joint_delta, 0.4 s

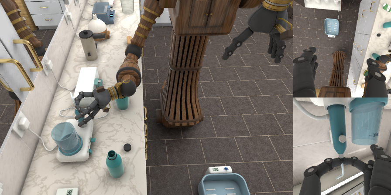R joints 16 27 87 -57 -65 -15, 621 -630 1055, 41 -91 1, 91 41 1, 0, tips 0 -10 129, 23 79 145, 0 6 131, -23 79 145. L joints 111 -22 5 9 -115 114, 662 -25 1326, 0 0 -100, 0 -100 0, 126, tips 0 76 145, 23 -74 147, 0 -74 147, -23 -74 147. Torso joints 781. Camera 1139 -358 1699, -65 2 -76, 4 100 0

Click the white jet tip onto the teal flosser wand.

R497495481498507512500t500518487i500499500m500472476r500499500 L500499499500500501500 T499
